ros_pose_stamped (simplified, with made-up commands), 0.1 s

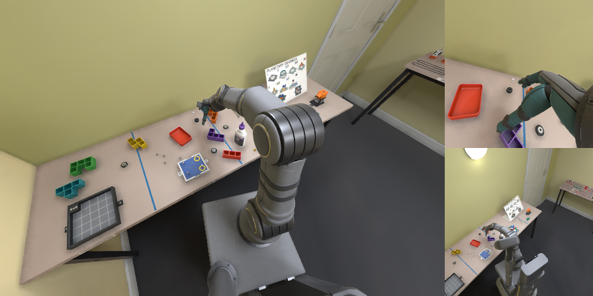R 535 116 141, 2 42 -91, 100 -5 0, 81, tips 13 -11 103, 20 89 104, 5 90 105. Base. Camera 9 143 623, 55 -13 -82, -23 -97 0
pose: {position: {x: 0.5347, y: 0.1161, z: 0.1411}, orientation: {x: -0.708, y: -0.673, z: -0.156, w: 0.149}}
gripper: {position: 0.0806}
thumb: {thumb_x: 0.0127, thumb_y: -0.0107, thumb_z: 0.1031}
index: {index_x: 0.0199, index_y: 0.0889, index_z: 0.1044}
middle: {middle_x: 0.0052, middle_y: 0.0899, middle_z: 0.1053}
base: {forward: 0.0000, left: 0.0000, turn_left: 0.000}

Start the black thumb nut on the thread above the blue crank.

pose: {position: {x: 0.5354, y: 0.1165, z: 0.1158}, orientation: {x: -0.708, y: -0.673, z: -0.156, w: 0.149}}
gripper: {position: 0.0805}
thumb: {thumb_x: 0.0127, thumb_y: -0.0109, thumb_z: 0.1035}
index: {index_x: 0.0192, index_y: 0.0885, index_z: 0.1046}
middle: {middle_x: 0.0055, middle_y: 0.0896, middle_z: 0.1049}
